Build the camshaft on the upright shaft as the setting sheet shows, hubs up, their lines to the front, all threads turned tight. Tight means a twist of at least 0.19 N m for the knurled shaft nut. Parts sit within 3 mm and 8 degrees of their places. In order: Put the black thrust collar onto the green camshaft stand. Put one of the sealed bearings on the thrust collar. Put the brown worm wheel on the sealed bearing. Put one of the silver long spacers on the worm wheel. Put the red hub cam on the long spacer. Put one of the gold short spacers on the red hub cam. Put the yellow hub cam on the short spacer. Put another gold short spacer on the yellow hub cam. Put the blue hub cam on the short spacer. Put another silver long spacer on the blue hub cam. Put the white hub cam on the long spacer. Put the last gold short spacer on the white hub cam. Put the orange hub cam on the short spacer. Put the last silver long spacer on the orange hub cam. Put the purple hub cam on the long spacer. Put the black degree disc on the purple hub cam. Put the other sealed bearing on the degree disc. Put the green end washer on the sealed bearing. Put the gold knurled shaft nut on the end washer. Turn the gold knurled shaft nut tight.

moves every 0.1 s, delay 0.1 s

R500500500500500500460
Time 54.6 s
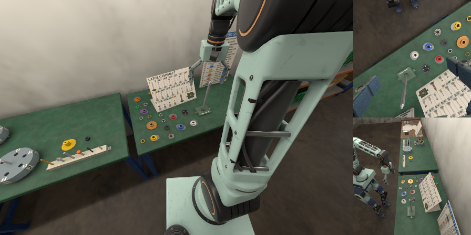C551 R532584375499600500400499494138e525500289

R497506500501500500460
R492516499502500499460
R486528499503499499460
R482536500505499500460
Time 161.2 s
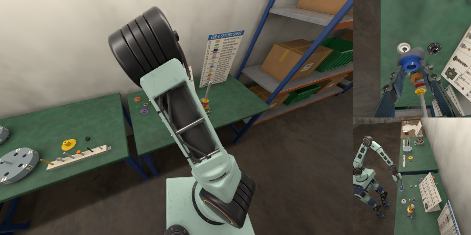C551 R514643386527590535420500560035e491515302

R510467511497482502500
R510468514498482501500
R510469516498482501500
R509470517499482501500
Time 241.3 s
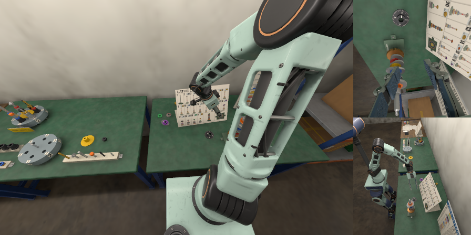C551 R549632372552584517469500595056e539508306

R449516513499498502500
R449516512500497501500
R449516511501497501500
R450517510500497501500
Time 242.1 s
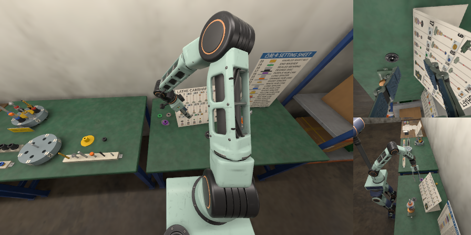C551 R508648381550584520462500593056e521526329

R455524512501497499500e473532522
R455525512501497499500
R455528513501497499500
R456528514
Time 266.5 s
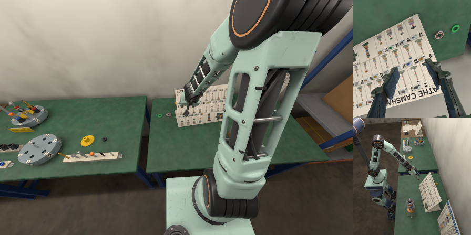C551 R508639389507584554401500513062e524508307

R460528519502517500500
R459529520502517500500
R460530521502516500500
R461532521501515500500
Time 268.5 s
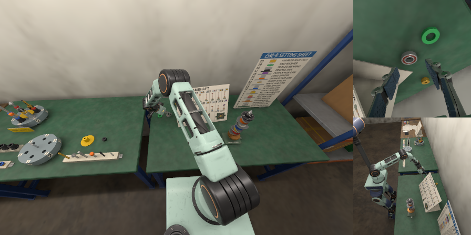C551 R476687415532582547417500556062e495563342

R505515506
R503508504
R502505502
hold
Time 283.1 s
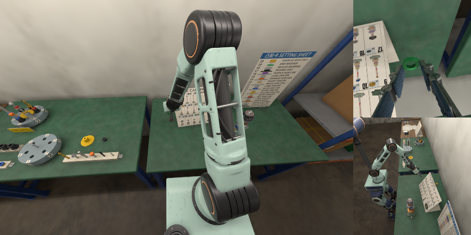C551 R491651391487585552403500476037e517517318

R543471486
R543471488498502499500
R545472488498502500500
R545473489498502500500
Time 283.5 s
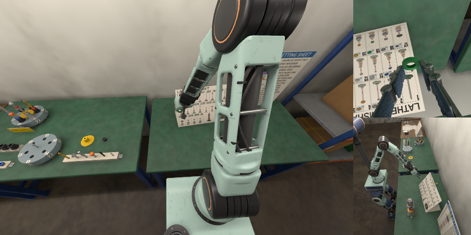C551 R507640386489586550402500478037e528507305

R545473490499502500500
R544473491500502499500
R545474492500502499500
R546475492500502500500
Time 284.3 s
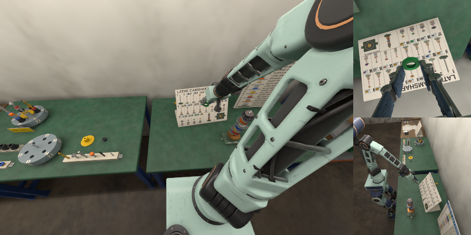C551 R549616379492585551401500484037e541498280

R548478491502502500500
R548478490502502500500
R547480489502502500500
R548482486502502500500
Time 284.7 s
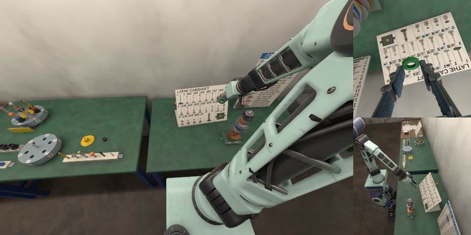C551 R570607374493583555401500487037e541497274

R548484484502502500500
R547489480
R546494478501502500500
R541500478
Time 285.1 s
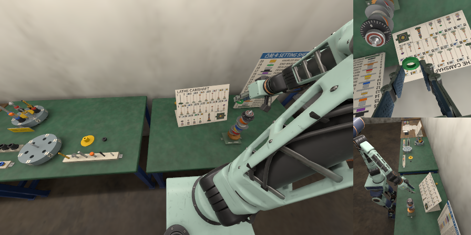C551 R587603367494582556401500489037e544498272

R534504481501501500500
R524507487
R516506492
hold
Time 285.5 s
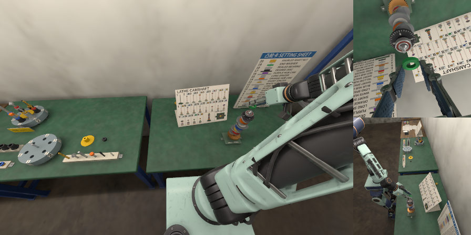C551 R599605360494582557401500490037e549499272

R502501499
hold
hold
R501507500
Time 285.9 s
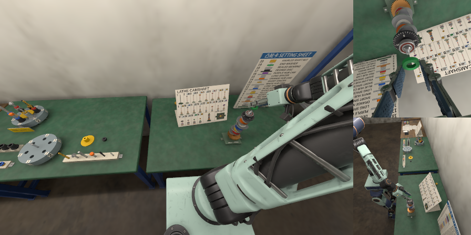C551 R599606360494582557401500490037e549499272

R502514499
R501517500
R501517500
R500516500
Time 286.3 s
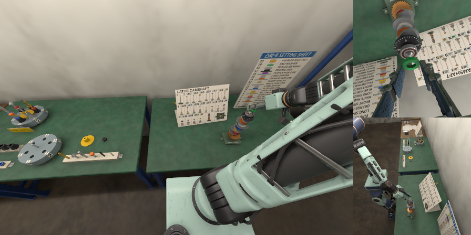C551 R600612360494582557401500490037e554500274

R500513500
R499509499
R499506500
R500503500
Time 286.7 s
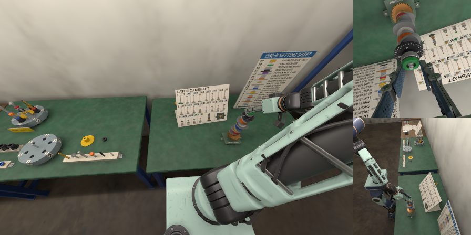C551 R600617360494582557401500490037e557501275

R500502500500500500521
hold
hold
R500499500
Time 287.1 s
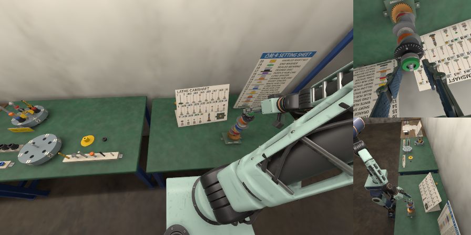C551 R600617360494582557400500490058e557501275

R500499500
hold
hold
R501491493
R500481488
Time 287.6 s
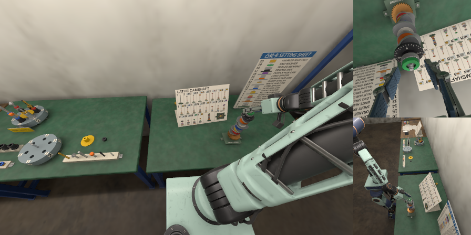C551 R600617360494582557401500490058e555501274

R497473491
R492471500500500501496
R485477519
R479483536
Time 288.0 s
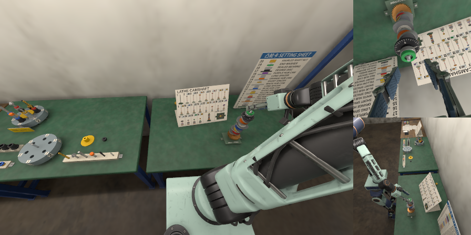C551 R598605358494582558400500490054e547498271

R475488545
R473489547
R474489545
R473489545501500499500
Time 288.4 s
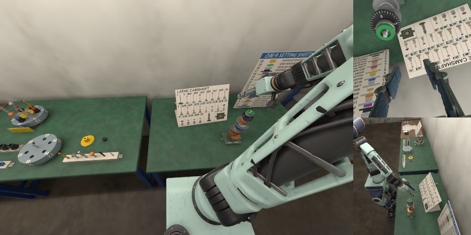C551 R585599380494582557400499490054e547499276

R472490545502502499500
R472491545502504500500
R472491544502505500500
R472492544501505500500
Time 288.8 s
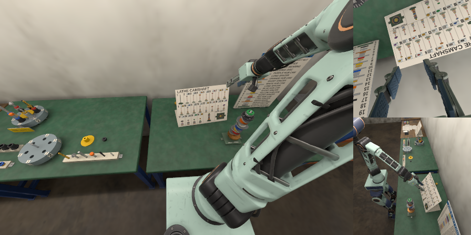C551 R573595399497581558400500495054e547500284

R470492544501506500500
R469493543502506500500
R468493542502507500500
R468494541501507500500
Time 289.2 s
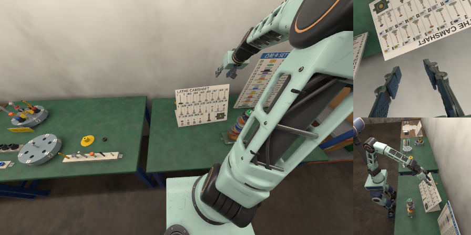C551 R561592415501581559400500502054e543504296

R466496541501507500500
R466498539501508500500
R464498538502508500500
R462501537501508500500
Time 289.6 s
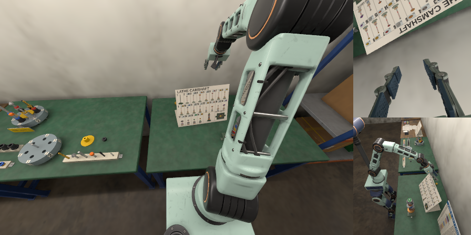C551 R546591433508581559401500513054e533510310

R461505535501508500500
R460508532501507499500
R458513528501507499500
R457518524501508500500
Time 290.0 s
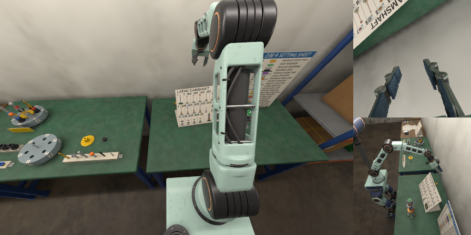C551 R529593447514580558403500524054e521520323

R457525519501508500500
R460529513501507500500
R462535507500507500500
R466539502500507500500
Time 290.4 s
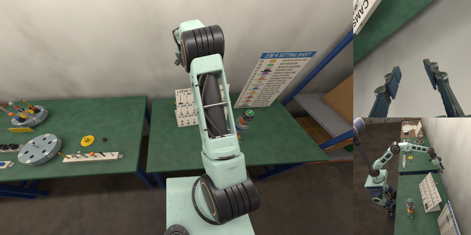C551 R509607454522581555407500537054e507533331

R469543498500507500500
R472544495500507500500
R476546492500507501500
R480548491500506501500
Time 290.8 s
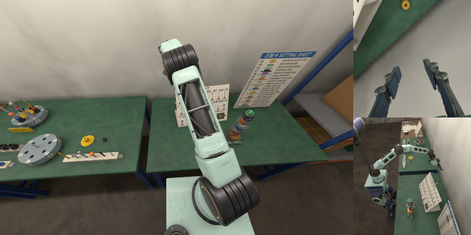C551 R497626452527581552412500547054e496544334

R483549490500505500500
R485549491500505500500
R487552491499505501500
R491552492499504501500
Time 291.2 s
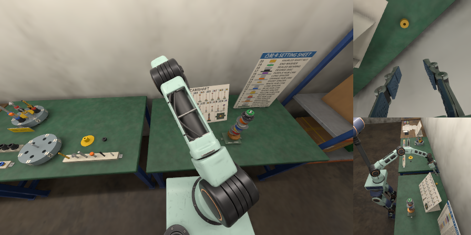C551 R490648448531582549416500554054e488556336

R495552494500503500500
R497551497
R499546501
R503538504500500501500
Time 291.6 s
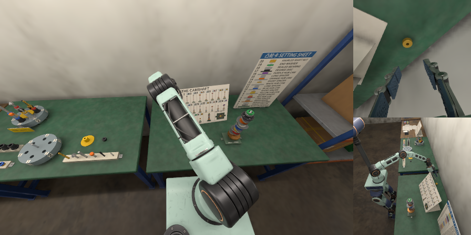C551 R489670447533582547417500556054e484571339

R504527505
R503518504
R502508502
R501503501
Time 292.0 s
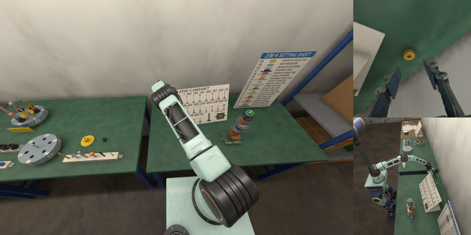C551 R490678449532582547417500556054e486579341

hold
hold
R502505501
R505512504
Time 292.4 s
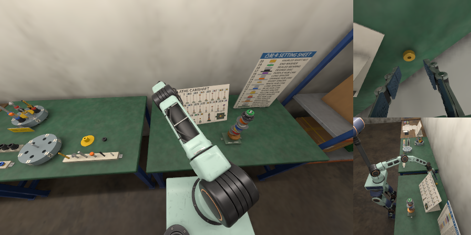C551 R490678449532582548417500556054e487580341

R507521507
R508524508
R507521508
R504515506
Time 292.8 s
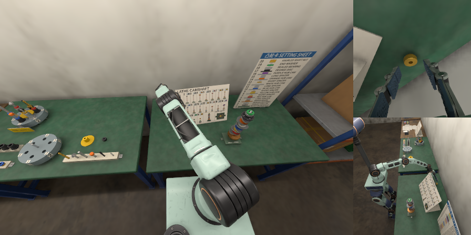C551 R493688452532582547417500556054e491591343

R503509504
R502505502
hold
hold
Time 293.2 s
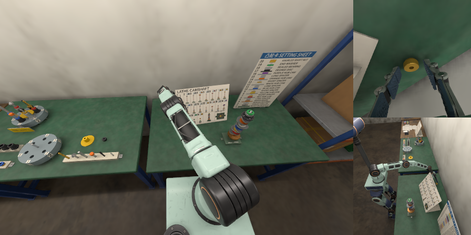C551 R494691453532582547417500556054e493595344

hold
R499500501500500500460
R499500501500500500460
R500501500500500500460
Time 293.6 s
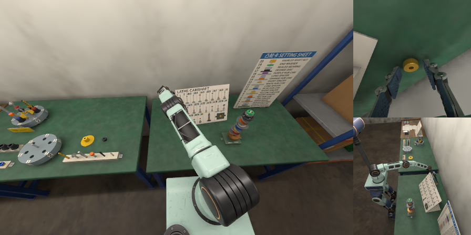C551 R494691453532582547417500556035e493596344

R501500500500500500460
R500500500500500500490
R500500500500500500490
R500500500500500500490
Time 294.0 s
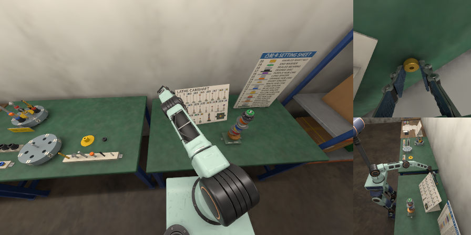C551 R494691453532582547417500556033e493596344

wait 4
R500492500
R500483501
R500472504
R502464508
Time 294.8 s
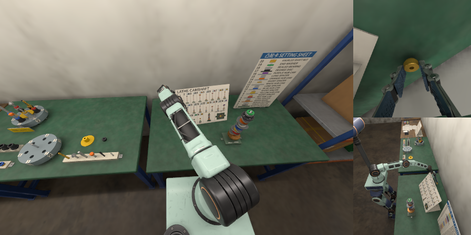C551 R494686454532582548417500556033e492590344

R505457514
R508453516499500500500
R511450515499498500500
R513450513499495500500
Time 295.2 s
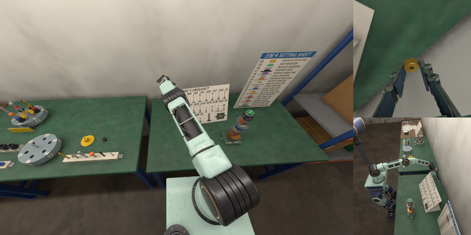C551 R497665460531583547417500555033e497582346

R517450509500493501500
R520451504499493501500
R522453498499492500500
R524454493498492500500
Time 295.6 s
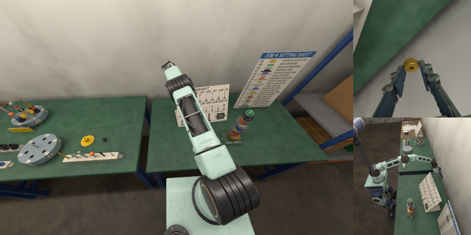C551 R504646463526583549412499547033e502562344

R527456488498491501500
R529459485498491501500
R530463481499490500500
R532465477499489500500
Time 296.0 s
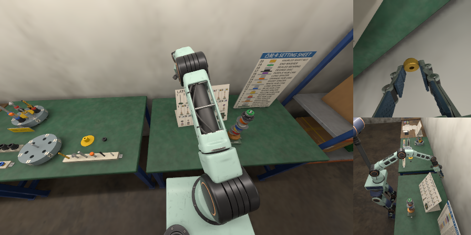C551 R516628457518584551406500534033e513539337

R533468473498489500500
R533470471498489500500
R533474469498489501500
R533476467499489501500
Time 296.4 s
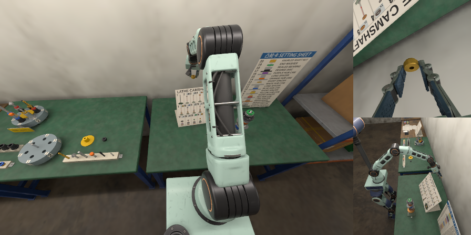C551 R530614446510584553402500518033e528522325

R534479465499489500500
R534481464499489500500
R533484463499489501500
R533486462499488501500
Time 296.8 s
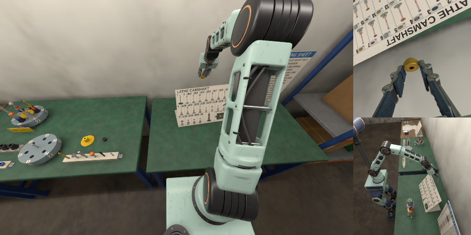C551 R547605428500585553400500499033e542511310

R534488461500488500500
R534489460500489501500
R533491460500489501500
R533493460500489501500
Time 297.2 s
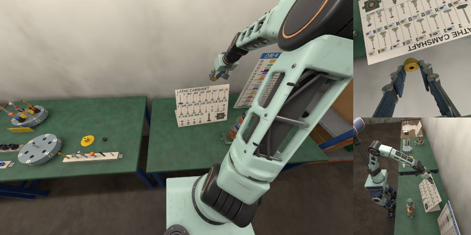C551 R559600413492584554401500484033e552505295

R533495459501489501500e520495469
R532497458501489501500
R533498457500490501500
R532500458500491501500
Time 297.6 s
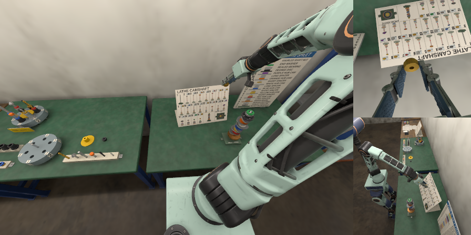C551 R573598395483583553405501468033e558503282

R532502458500491501500
R532504457500491502500
R532505457500492501500
R531508459500493501500
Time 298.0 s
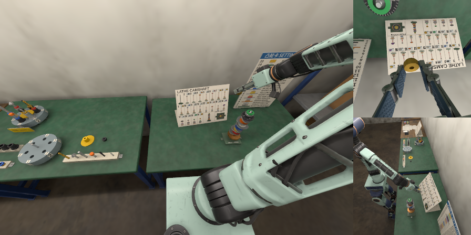C551 R587599377475582551410500456033e563503274

R527509464500494501500
R523510470500496501500
R517508478
R511506486
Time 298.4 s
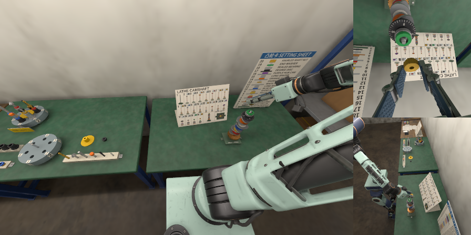C551 R598603362470582550414500449033e567505270

R506503494
hold
hold
hold
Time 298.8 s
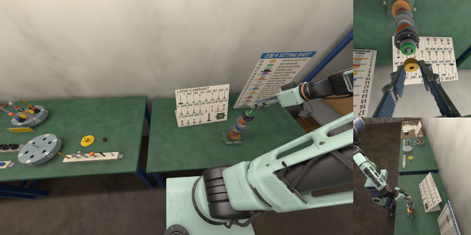C551 R600604360470582549414499449033e568505269

R500506500
R499512500
R499513500
R500510500
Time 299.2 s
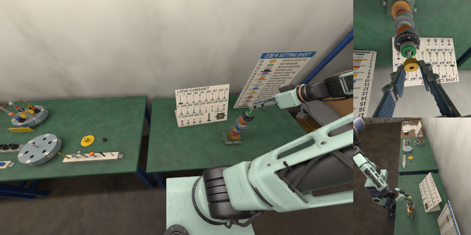C551 R600608360470582549414499449033e570506269

R500507500
R500505500
R500504500
R500504500
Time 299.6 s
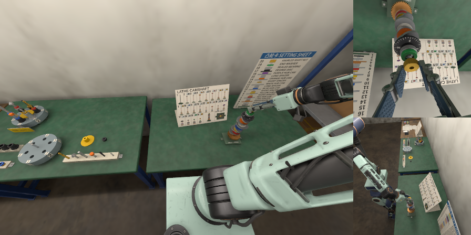C551 R600611360470582549414499449033e572507270

R500503500
R500504500
R501504500500500500500
hold
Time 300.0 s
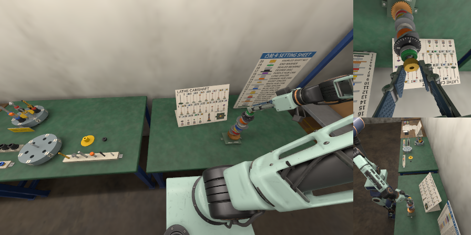C551 R600611360471582550414500449032e572507270

R501504499
hold
R501503499
R501501499
R501499499
R500496500
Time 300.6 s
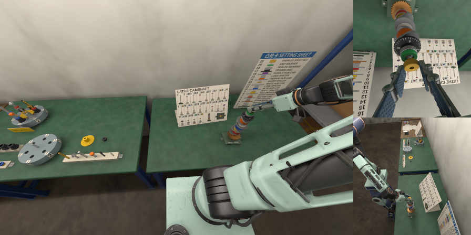C551 R600611360471582550414500449032e572507270

R500495500
R500496500
hold
hold
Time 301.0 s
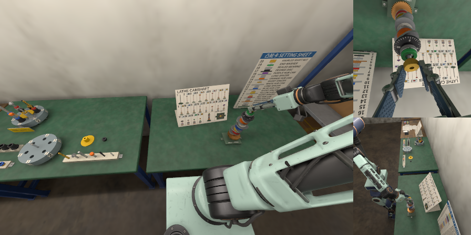C551 R600610360471582549414500449032e571506270

R500500500
hold
R500501499503500502500
R501502499505500504500
R501502499504500504500
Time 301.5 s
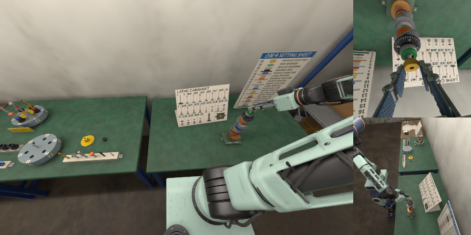C551 R600610360469579552414499449032e573507268

R500502500
hold
hold
hold
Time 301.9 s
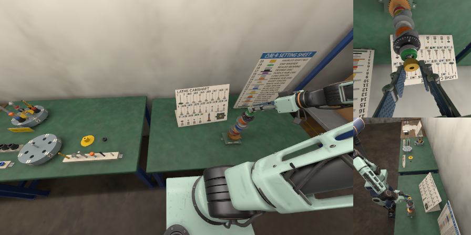C551 R600611360467578553414498449032e574508268

R501500499
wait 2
R500501500
R500502500
R500503500
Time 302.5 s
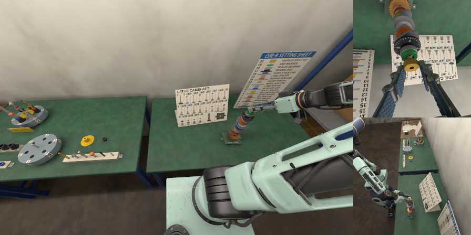C551 R601611360467578553414498449032e575508268

R500503500
R500502500
R500502500
hold
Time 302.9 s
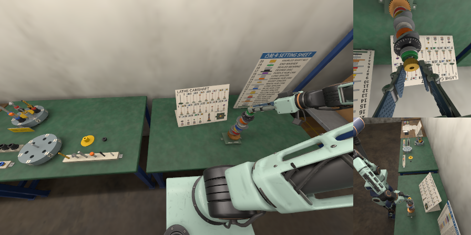C551 R601612360467578553414498449032e575509268

hold
R500502499500508499500
R499502499500516499500
R498502499500519499500
R498501499499519500500
